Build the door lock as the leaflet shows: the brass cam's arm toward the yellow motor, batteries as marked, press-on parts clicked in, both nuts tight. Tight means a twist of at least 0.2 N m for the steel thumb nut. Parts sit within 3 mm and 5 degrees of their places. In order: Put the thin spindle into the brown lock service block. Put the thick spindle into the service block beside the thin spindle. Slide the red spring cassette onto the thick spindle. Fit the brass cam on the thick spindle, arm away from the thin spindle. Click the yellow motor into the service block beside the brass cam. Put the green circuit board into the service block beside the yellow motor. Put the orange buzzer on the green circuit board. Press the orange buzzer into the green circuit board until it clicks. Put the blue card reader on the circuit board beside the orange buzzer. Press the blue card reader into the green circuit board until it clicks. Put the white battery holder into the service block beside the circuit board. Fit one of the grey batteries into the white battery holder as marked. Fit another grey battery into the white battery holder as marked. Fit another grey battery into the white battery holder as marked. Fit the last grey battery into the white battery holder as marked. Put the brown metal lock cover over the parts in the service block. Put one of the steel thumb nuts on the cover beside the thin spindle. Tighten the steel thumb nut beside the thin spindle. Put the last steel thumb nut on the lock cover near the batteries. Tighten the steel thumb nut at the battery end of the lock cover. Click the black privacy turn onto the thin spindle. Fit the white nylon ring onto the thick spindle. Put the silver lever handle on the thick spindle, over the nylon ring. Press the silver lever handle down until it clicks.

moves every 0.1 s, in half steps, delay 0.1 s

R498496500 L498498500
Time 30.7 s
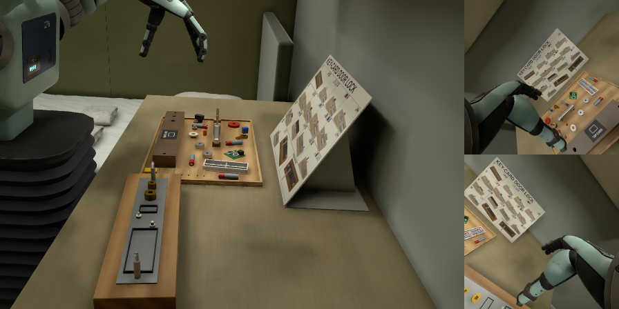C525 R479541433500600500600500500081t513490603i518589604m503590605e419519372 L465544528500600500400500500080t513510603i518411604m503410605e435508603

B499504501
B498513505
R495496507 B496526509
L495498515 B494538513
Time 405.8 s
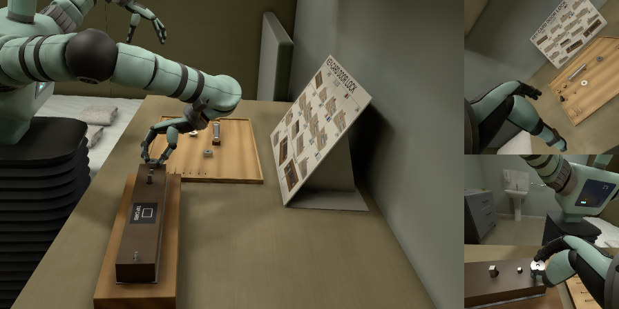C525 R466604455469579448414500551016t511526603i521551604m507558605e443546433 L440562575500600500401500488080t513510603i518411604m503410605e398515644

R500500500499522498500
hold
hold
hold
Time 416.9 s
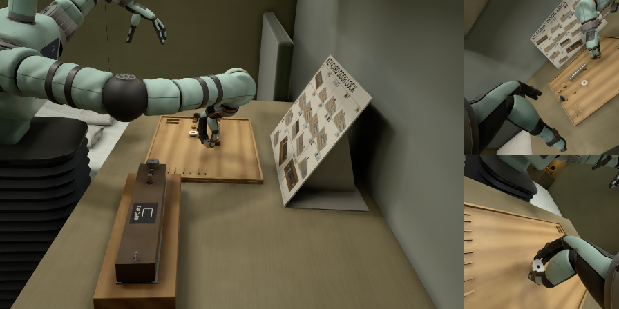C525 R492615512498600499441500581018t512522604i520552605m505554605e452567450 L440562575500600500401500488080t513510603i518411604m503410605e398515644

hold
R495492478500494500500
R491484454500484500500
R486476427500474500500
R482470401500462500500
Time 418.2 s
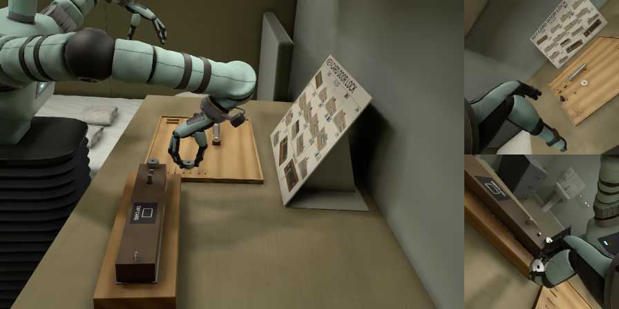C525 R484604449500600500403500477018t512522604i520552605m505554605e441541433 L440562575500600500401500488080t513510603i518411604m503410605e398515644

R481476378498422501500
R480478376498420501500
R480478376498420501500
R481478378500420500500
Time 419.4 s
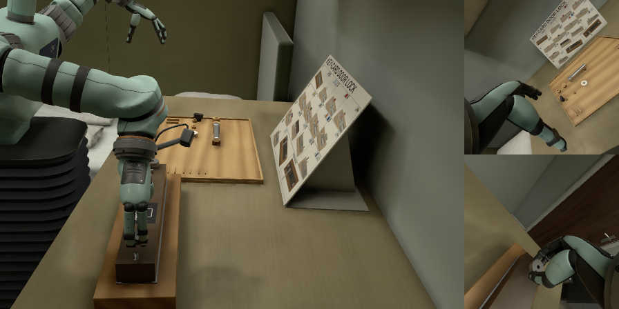C525 R473601378498600500506501400018t512522604i520552605m505554605e398540405 L440562574500600500401500488080t513510603i518411604m503410605e398515645

R495498485499494498500
hold
hold
hold
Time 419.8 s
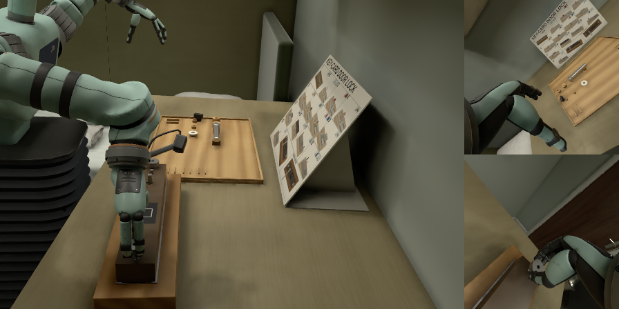C525 R473601376499600500509500400018t512522604i520552605m505554605e397540404 L440562575500600500401500488080t513510603i518411604m503410605e398515645

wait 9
R501494502
R503492501497500499500
hold
R496498501
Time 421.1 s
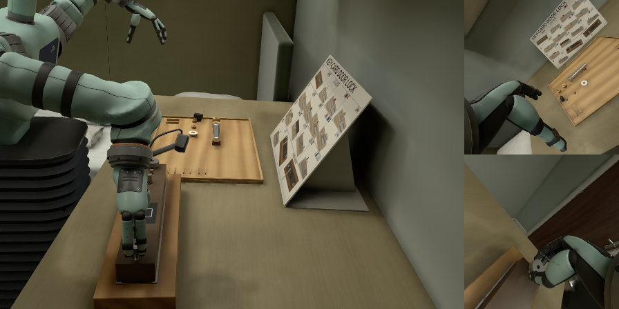C525 R474600376500600499509499400018t512522604i520552605m505554605e398540404 L440562575500600500401500488080t513510603i518411604m503410605e398515645

R496500501
R498500501
R499502503
R497502503
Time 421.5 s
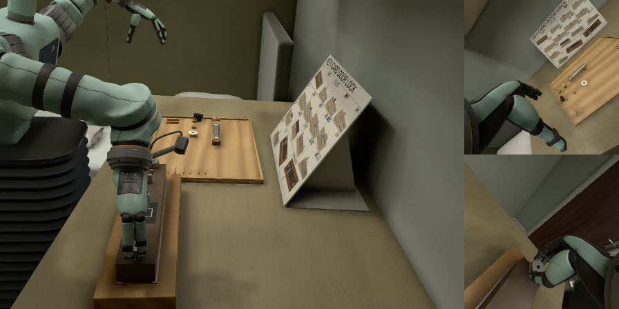C525 R473602376500600499509499400018t512522604i520552605m505554605e398540404 L440562575500600500401500488080t513510603i518411604m503410605e398515645

hold
hold
R498496501
hold
hold
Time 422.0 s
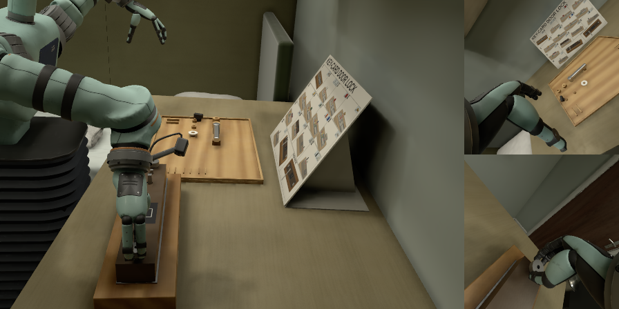C525 R473602376500600499509499400018t512522604i520552605m505554605e398540404 L440562575500600500401500488080t513510603i518411604m503410605e398515645

hold
hold
R497500503499500498500
R496502501
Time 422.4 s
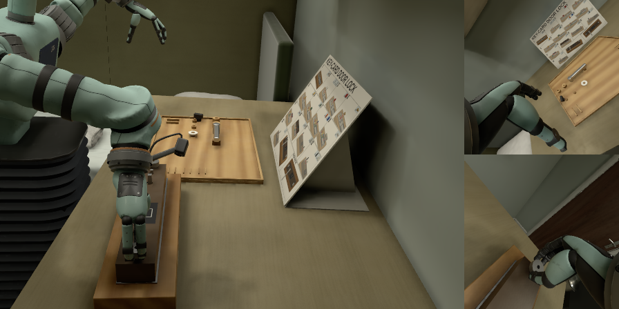C525 R473603376500600499509499400018t512522604i520552605m505554605e398540404 L440562575500600500401500488080t513510603i518411604m503410605e398515645

R496500501
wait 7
R498498501t502509498i499496499m500495498
Rt499500500i500499500m500499500
Rt500499500i500501500m500501500
Rt500499500i500502500m500502500
Rt500499500i500502500m500502500
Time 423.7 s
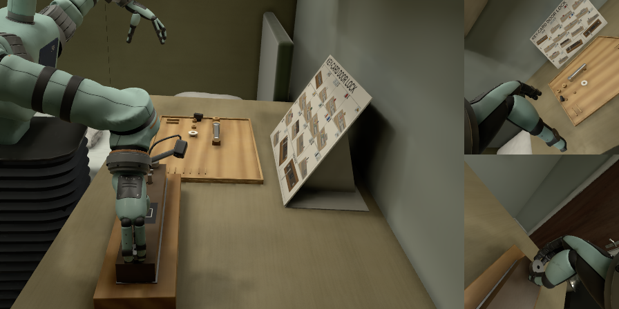C525 R473603376500600499509499400021t512520604i520553605m505555605e398540404 L440562575500600500401500488080t513510603i518411604m503410605e398515644

Rt500498500i500503500m500503500
Rt500492500i500510500m500509500
Rt501487500i500515500m500514500
Rt501486500i500516500m500515500
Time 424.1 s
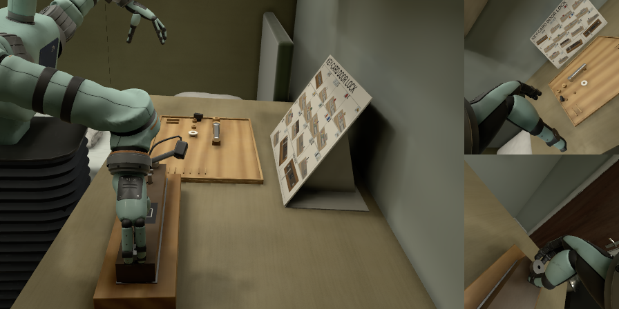C525 R473603376500600499509499400033t512515604i520560605m505562605e398540404 L440562575500600500401500488080t513510603i518411604m503410605e398515645

Rt501491500
Rt500496500
hold
hold
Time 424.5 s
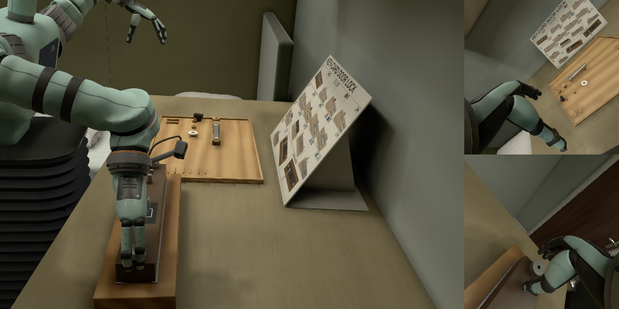C525 R473603376500600499509499400057t513504605i521573605m505574605e398540404 L440562575500600500401500488080t513510603i518411604m503410605e398515645

hold
R497494503
R497494503502502499500
R497496503
R496502506
R504504494
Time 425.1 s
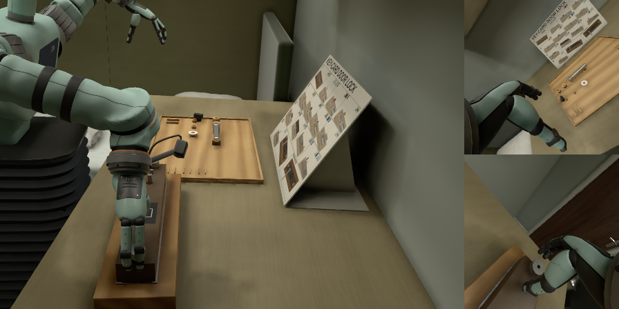C525 R473603376501600500508500400057t513504605i521573605m505574605e398540404 L440562575500600500401500488080t513510603i518411604m503410605e398515645

R523498474
R527494460
R515494455
R496494457
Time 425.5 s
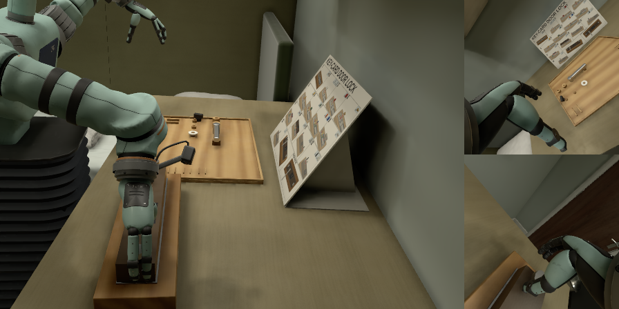C525 R478604369500600500508500400057t513504605i520573605m505574605e404539406 L441562575500600500401500488080t513510603i518411604m503410605e398515645

R475496464
R461496479
R455496498t493502500
R462496519500498500500t491499500
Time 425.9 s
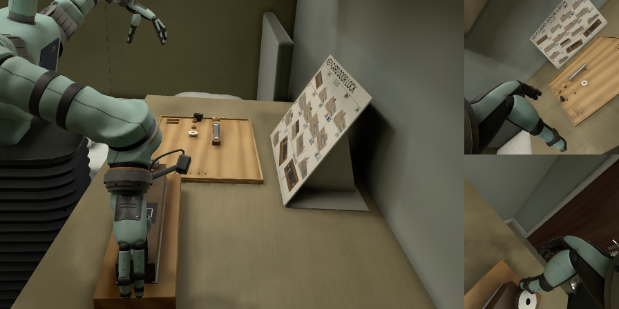C525 R473604363500600500508500400053t519508605i520573605m505574605e399541404 L441562574500600500401500488080t513510603i518411604m503410605e398515645

R478494537t492495499
R501496542t495494499
R520496534t500497500
R531496517t503498500
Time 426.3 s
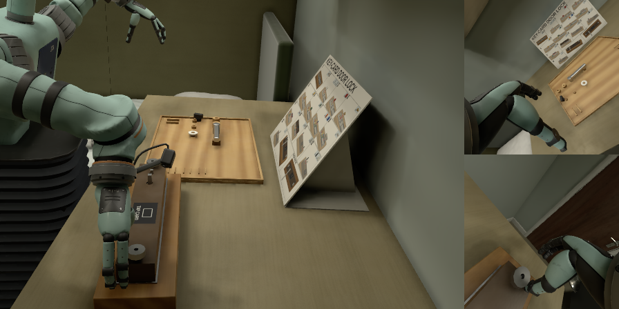C525 R471604370500600500509500400056t509505604i520573605m505574605e397541404 L440562575500600500401500488080t513510603i518411604m503410605e398515645

R535496497
R525496481t505502500
R513496468t505505501
R494496464t503506501
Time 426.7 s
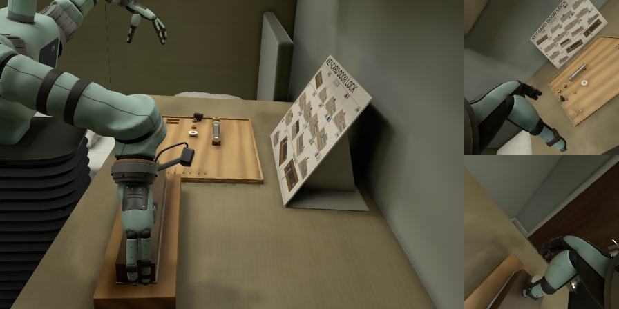C525 R477604368500600500509500400061t514500604i520573605m505574605e404540406 L441562575500600500401500488080t513510603i518411604m503410605e398515645

R475496470t500507501
R463496485t498505500
R459496503t495503500
R465496520t493500499
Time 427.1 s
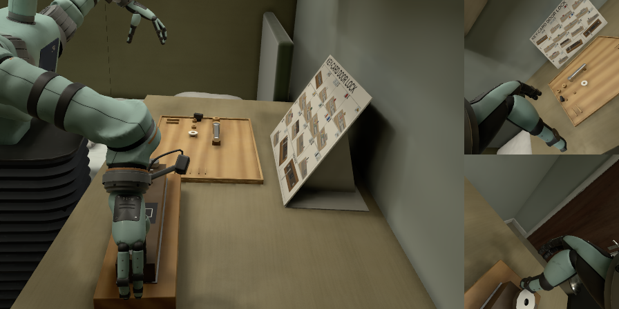C525 R473604363500600500508500400052t518509605i520573605m505574605e398541404 L440562574500600500401500488080t513510603i518411604m503410605e398515645

R478496535t493496499
R500496538t495493499
R520496534t498491500
R530496520t501493500
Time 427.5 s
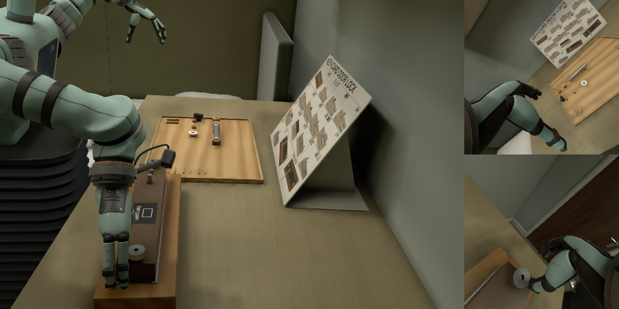C525 R471604369501600500509500400053t508508604i520573605m505574605e397541404 L440562575500600500401500488080t513510603i518411604m503410605e398515645

R536496501t505495500
R528496482t507499501
R513496468t508502501
R494498462t505505501
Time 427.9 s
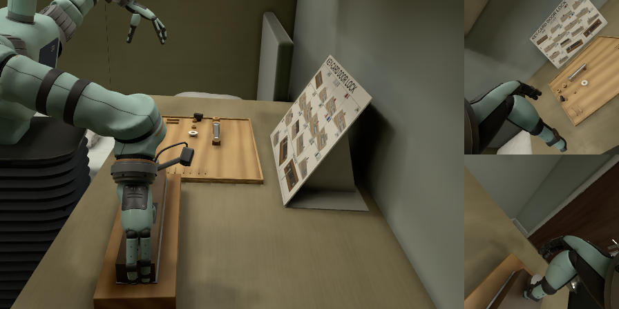C525 R477604368500600500509500400063t512498604i520573605m505574605e404540406 L441562575500600500401500488080t513510603i518411604m503410605e398515645

R477498468t502507501
R465496482t498508501
R458496501t493507500
R462496519
